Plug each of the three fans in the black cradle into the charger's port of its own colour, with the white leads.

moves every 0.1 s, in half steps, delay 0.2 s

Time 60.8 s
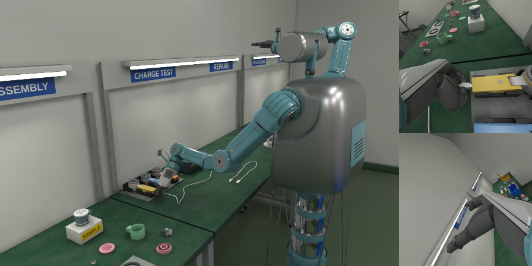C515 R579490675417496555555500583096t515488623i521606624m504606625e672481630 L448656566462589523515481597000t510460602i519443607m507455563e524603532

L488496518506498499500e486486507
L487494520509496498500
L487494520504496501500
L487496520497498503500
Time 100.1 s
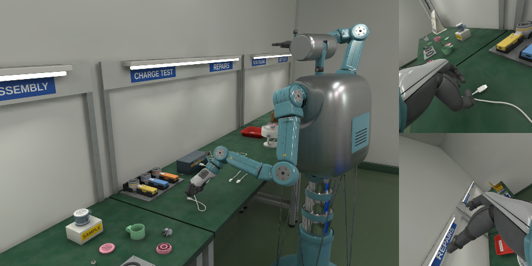C515 R617490718423496564564500577096t515488623i521606624m504606625e706481662 L490651554475594523569500573010t517471606i517435608m507457574e581614522

hold
hold
hold
hold
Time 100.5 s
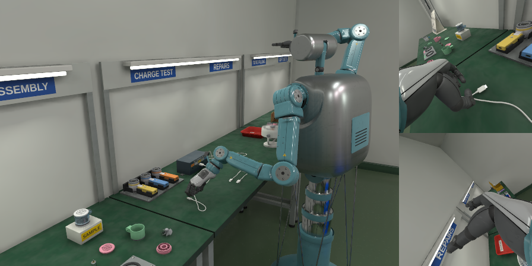C515 R617490718423496564564500577096t515488623i521606624m504606625e706481662 L490651554475594523569500573010t517471606i517435608m507457574e581614522

hold
hold
hold
hold
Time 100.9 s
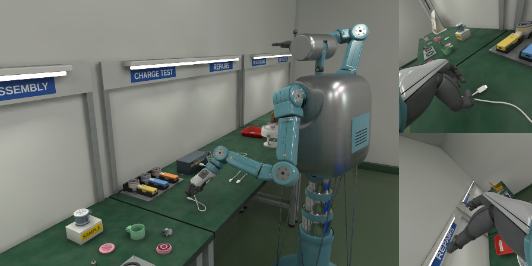C515 R617490718423496564564500577096t515488623i521606624m504606625e706481662 L490651554475594523569500573010t517471606i517435608m507457574e581614522

hold
hold
hold
hold
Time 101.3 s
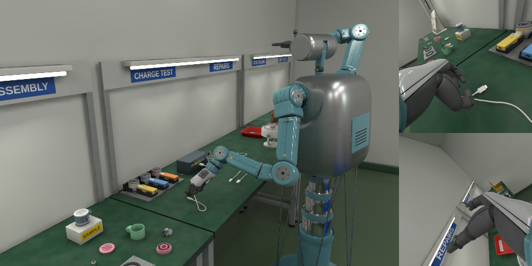C515 R617490718423496564564500577096t515488623i521606624m504606625e706481662 L490651554475594523569500573010t517471606i517435608m507457574e581614522

hold
L495506505500498500500i500501500
L487514511500496500500t500499500
L480520516500494500500t500497499i500503499m500500499
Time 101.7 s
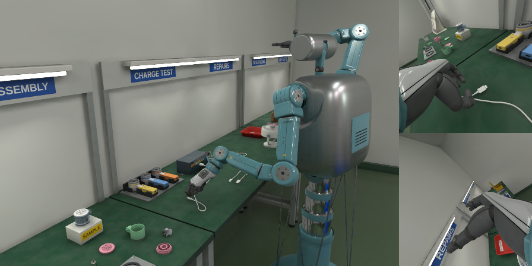C515 R617490718423496564564500577096t515488623i521606624m504606625e706481662 L490652554475594523568500573010t517471606i517435608m507457574e581614522

L477522519502494500500t500498500i500502500m499500500
L479520518502494500500t500499500i500501500
L484516515500496500500t501497499i501504499m500500498
L488514505t500499500i500501500m500499500
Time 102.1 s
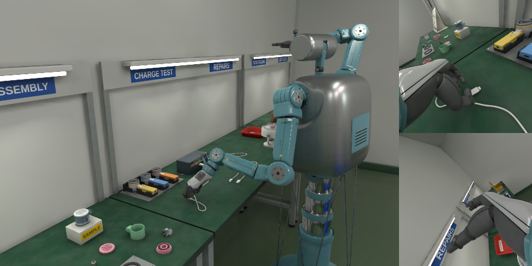C515 R617490718423496564564500577096t515488623i521606624m504606625e706481662 L485656558474594522565500576007t517469606i518437608m506457574e577616528

L492514498500498500500t500498499i500503499m500500499
L496512493t500500501i500500501m500500501
L496508493t500499500i500502500
L496508493t500498499i500504499m500500499
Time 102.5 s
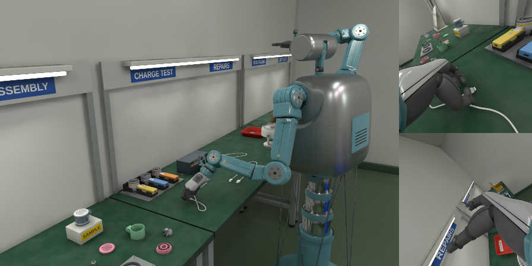C515 R617490718423496564564500577096t515488623i521606624m504606625e706481662 L484659558474594522564500577004t518467606i518439607m506457573e576616530

L496508493t500500501i499500500m500500501
L495506495t500501501i500499501
L497506495
Li500499500
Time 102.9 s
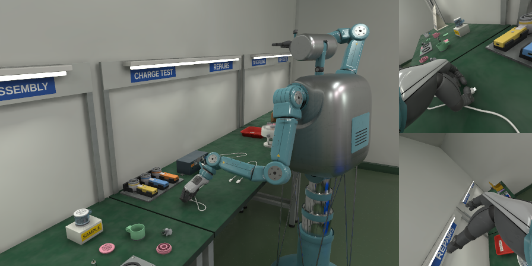C515 R617490718423496564564500577096t515488623i521606624m504606625e706481662 L483660557474594522564500577002t518466606i518440608m506457574e575616529

L500506498500500500500t499502501
L500506500t499502502
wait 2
L500502500t499502502
L501498502
L510498509500498500500t498503502
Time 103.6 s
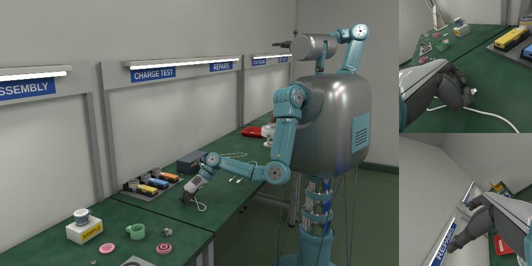C515 R617490718423496564564500577096t515488623i521606624m504606625e706481662 L482660556474594522564500577003t518466606i518439608m506457574e575616529

L521500515500494500500e511504507
L522506513
L512512509
L507518504t500501501
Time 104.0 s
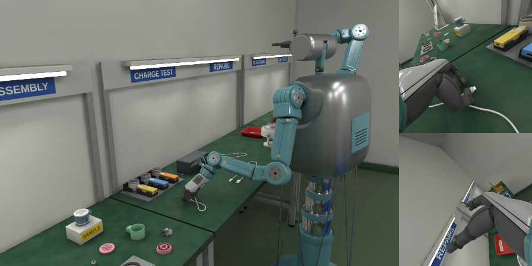C515 R617490718423496564564500577096t515488623i521606624m504606625e706481662 L485659558473594522562500578005t517468607i518439608m506457574e577617530

L502518500t501499500
Lt501499499
Lt501499500
Lt500495500i500505500
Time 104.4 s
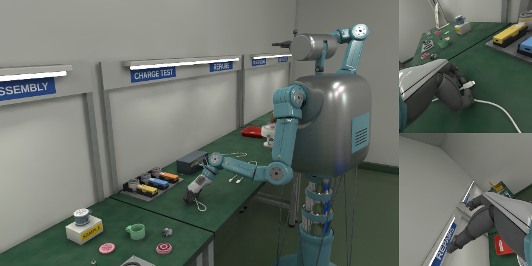C515 R617490718423496564564500577096t515488623i521606624m504606625e706481662 L486662559473594522562500578005t517468606i518439608m506457574e578617531

hold
Lt500501500i500501500
Lt500498498i501503498m500500499
Lt500494497i501506497m500500497
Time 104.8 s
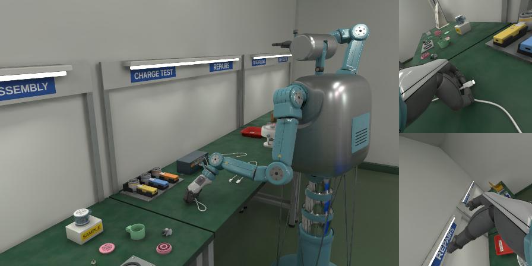C515 R617490718423496564564500577096t515488623i521606624m504606625e706481662 L486662559473594521562500579002t518466607i518440608m506457574e578617531

Lt500491496i501508496
L500506500m500500497
Lm500500497
Lt501493497m500500497
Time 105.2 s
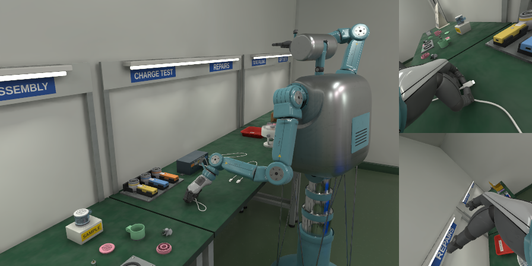C515 R617490718423496564564500577096t515488623i521606624m504606625e706481662 L486662559473594521562500579001t518465605i518441607m506457572e578617531

Lm500500497
hold
Lt500495498i501506498m500500498
L500502500t500498499i500502499m500500501
L500500500500500500500t500501500i500499500
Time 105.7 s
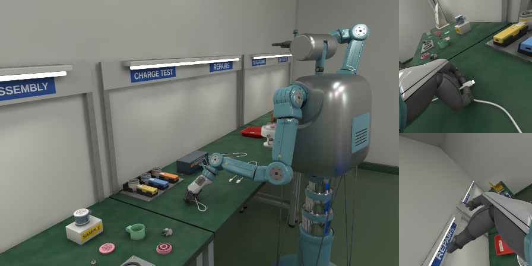C515 R617490718423496564564500577096t515488623i521606624m504606625e706481662 L486662559473594521562500579001t518465605i518441607m506457567e578617531

L500498500
L500494500
L496486501500502500500
L491482502t500500501m500500506
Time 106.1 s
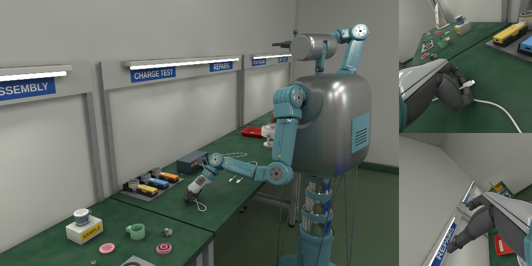C515 R617490718423496564564500577096t515488623i521606624m504606625e706481662 L486662559473594521562500579003t518466605i518440607m506457568e578617531

L492484500500502500500t500497500i500502499m500500504
L492488498t500496499i500503499m500499499
L495496497m500500497
L495502495m500500497
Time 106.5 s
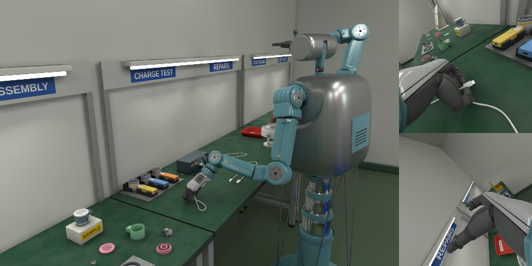C515 R617490718423496564564500577096t515488623i521606624m504606625e706481662 L485659559473594521563500578002t518465606i518440607m506457572e577617530

L496506493m500500497
L496508493m500500497
L495508495i500503499m500500497
L495508495m500500497
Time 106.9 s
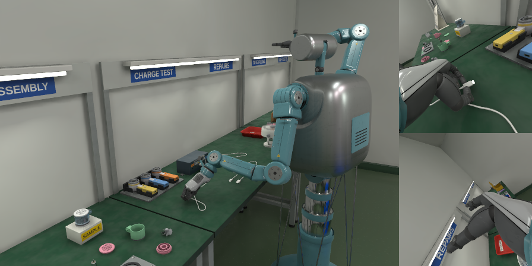C515 R617490718423496564564500577096t515488623i521606624m504606625e706481662 L484659558473594522563500578001t518465606i518440607m506456568e576617530

L495506495
L497506495
hold
hold
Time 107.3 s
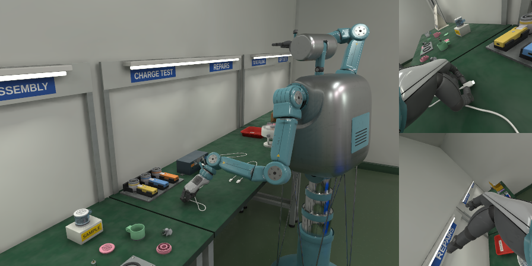C515 R617490718423496564564500577096t515488623i521606624m504606625e706481662 L483660557473594522563500578001t518465606i518440607m506456564e576616530

hold
L500504500t500497499m500499499
L500506500t500498499
Lt500499500i500501500m500500501
Lt500501500i500499500m500501501
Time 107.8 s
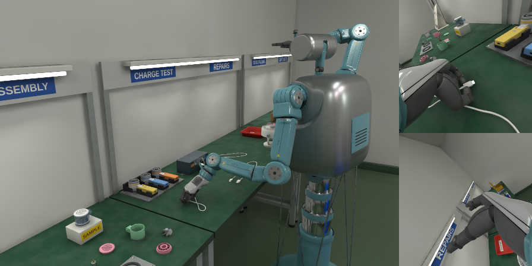C515 R617490718423496564564500577096t515488623i521606624m504606625e706481662 L483661557473594521563500578002t518465606i518440607m506456564e576617530

Lt500502500
Lt500503500i500498499
Lt500503501i500497500
Lt500504500i499496500
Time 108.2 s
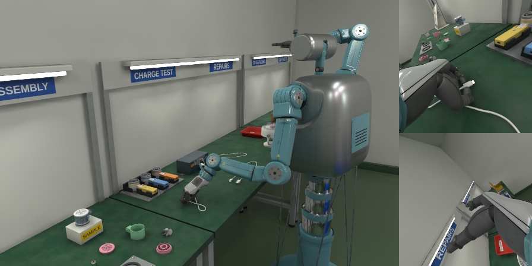C515 R617490718423496564564500577096t515488623i521606624m504606625e706481662 L483662557473594522563500578003t518466606i518439607m506456565e576617530

Lm500500502
Lm500500505
Lt500502500i500499500m500500506
Lm500500506
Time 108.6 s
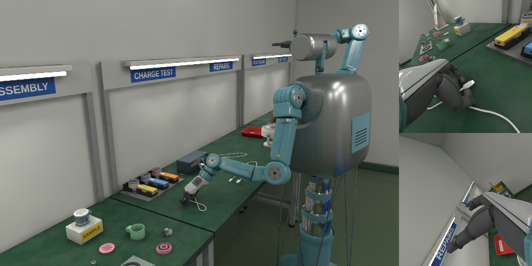C515 R617490718423496564564500577096t515488623i521606624m504606625e706481662 L483662557473594522563500578009t518470606i518435607m506457566e576617530

L500494500m500500505
L500486500
L500480500
L500480500
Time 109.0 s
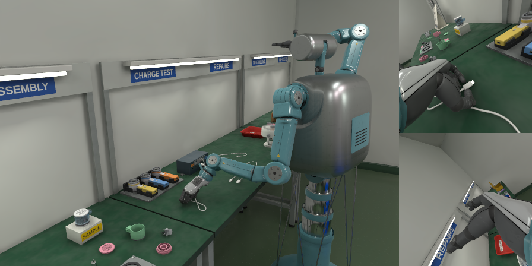C515 R617490718423496564564500577096t515488623i521606624m504606625e706481662 L483661557473594522563500578011t518472606i518435607m506457573e576616530

L500488500
L500496500
hold
hold
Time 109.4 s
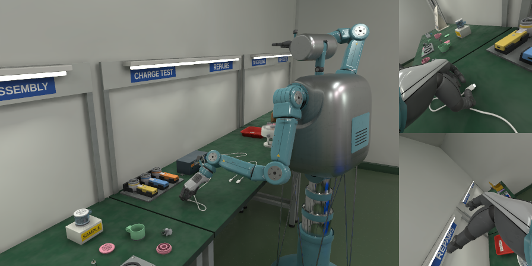C515 R617490718423496564564500577096t515488623i521606624m504606625e706481662 L483658557473594522563500578011t518472606i518434607m506457574e575616530

L496500499500484500500t500499500i500501500e490504516
L492500498500470500500
L491502496500476500500t500496499i500504499m500500498
L492504492t500499500i500501500m500500501
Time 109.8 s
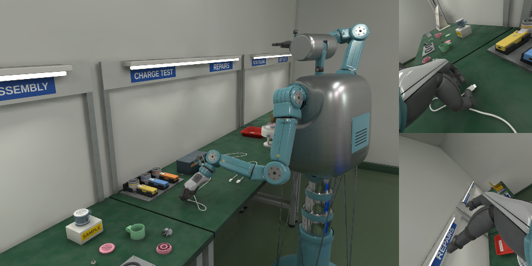C515 R617490718423496564564500577096t515488623i521606624m504606625e706481662 L482657557472594520557500582011t518471606i518435607m506457574e574617533

L494508490t500496499i501504499m500500499
L494508490t500500501i500501500m500500501
L496510493t500501501i500499501
L497510495
